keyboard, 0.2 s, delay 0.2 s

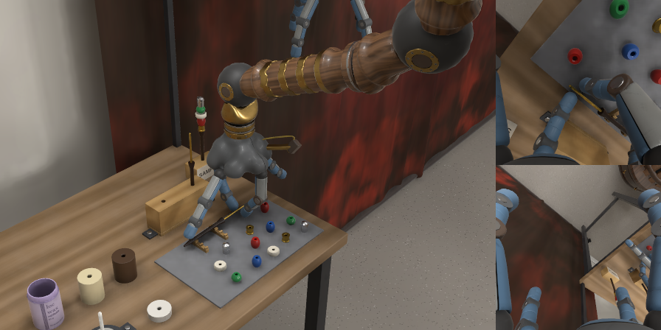R 186 575 1403, 0 100 0, -73 0 -68, 195, tips 0 -110 179, 109 0 179, 0 109 179, -109 0 179. L -14 834 1114, 0 100 0, 75 0 -66, 12, tips 0 15 179, 140 0 163, 0 -16 179, -146 0 158. Camera 852, 0 55 84, 100 0 0

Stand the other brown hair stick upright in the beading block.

L> x12 thumb 0 -4 0 middle 0 4 0
